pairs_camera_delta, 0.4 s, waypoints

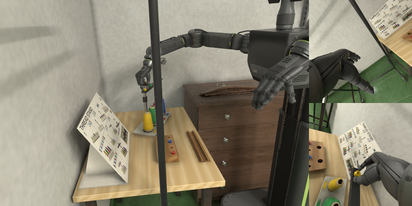R -52 -80 1181, 6 94 33, -71 27 -65, 11, tips 12 22 105, 13 55 106, 5 37 56, -9 35 50, -18 34 45. L 297 -3 552, 6 93 35, 99 -11 11, 81, tips 13 10 103, 18 -89 104, 3 -89 105, -11 -90 102, -24 -88 86. Base. Camera 605, -6 -93 -35

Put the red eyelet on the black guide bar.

R: position x=+60 y=+102 z=-88 rotation rx=+0.3 ry=+0.1 rz=+0.1 grip=+5 thumb thumb_x=+0 thumb_y=-3 thumb_z=-1 index index_x=+0 index_y=+4 index_z=-1 middle middle_x=+0 middle_y=+0 middle_z=+5 ring ring_x=+0 ring_y=-1 ring_z=+5 little little_x=+1 little_y=-2 little_z=+5 | L: position x=+0 y=+0 z=+0 rotation rx=+0.0 ry=+0.0 rz=+0.0 | base forward=+0 left=+0 turn_left=+0.0
